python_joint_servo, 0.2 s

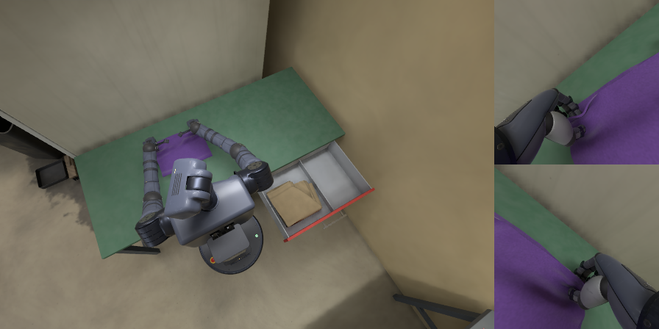R joints 44 6 -44 52 10 -51 38, 694 -92 840, 4 0 -100, 100 1 4, 14, tips 15 33 124, 21 62 125, 4 62 125, -13 58 122, -28 60 110. L joints 36 7 -23 59 6 -52 21, 691 168 840, 5 0 -100, -100 -1 -5, 19, tips 15 -31 124, 21 -64 125, 4 -65 125, -13 -59 122, -27 -61 109. Torso joints 804. Base. Camera -177 -26 2183, 33 -19 -92, -47 -88 1
right.servo_j([0.762, 0.111, -0.772, 0.915, 0.175, -0.895, 0.656])
right.gripper.move(0.014)
right.move_thumb(0.015, 0.033, 0.124)
right.move_index(0.021, 0.062, 0.125)
right.move_middle(0.004, 0.062, 0.125)
right.move_ring(-0.013, 0.058, 0.122)
right.move_little(-0.028, 0.060, 0.110)
left.servo_j([0.622, 0.127, -0.406, 1.023, 0.099, -0.907, 0.358])
left.gripper.move(0.019)
left.move_thumb(0.015, -0.031, 0.124)
left.move_index(0.021, -0.064, 0.125)
left.move_middle(0.004, -0.065, 0.125)
left.move_ring(-0.013, -0.059, 0.122)
left.move_little(-0.027, -0.061, 0.109)
torso.move(0.804)
base.move(0.000, 0.000, 0.000)

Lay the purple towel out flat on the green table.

right.servo_j([0.734, 0.127, -0.774, 0.956, 0.131, -0.869, 0.691])
right.gripper.move(0.015)
left.servo_j([0.591, 0.134, -0.403, 1.058, 0.076, -0.868, 0.377])
left.move_thumb(0.015, -0.029, 0.124)
left.move_ring(-0.013, -0.060, 0.122)
left.move_little(-0.027, -0.062, 0.109)
